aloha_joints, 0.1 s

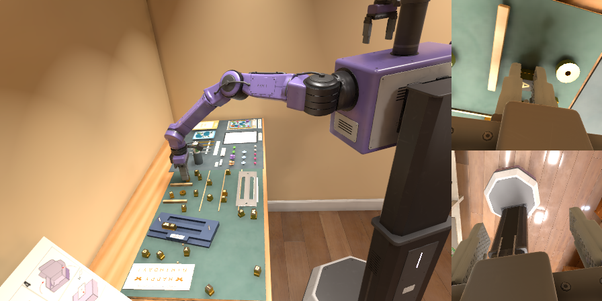R joints 152 50 65 110 -1 -127 101, 376 -196 498, 0 0 -100, 0 -100 0, 94. L joints 96 35 -31 52 52 -59 25, 439 657 39, 0 0 -100, 95 -30 0, 15. Torso joints 828. Base. Camera -594 673 729, 85 -18 -50, -26 -96 -11
[1.682, 0.609, -0.534, 0.907, 0.903, -1.024, 0.444, 0.16, 2.659, 0.879, 1.136, 1.928, -0.025, -2.210, 1.757, 1.00, 0.828, 0.000, 0.000, 0.000]

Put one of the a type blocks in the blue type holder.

[1.732, 0.599, -0.558, 0.948, 0.893, -1.026, 0.439, 0.00, 2.660, 0.880, 1.136, 1.928, -0.024, -2.211, 1.757, 1.00, 0.828, 0.000, 0.000, 0.000]
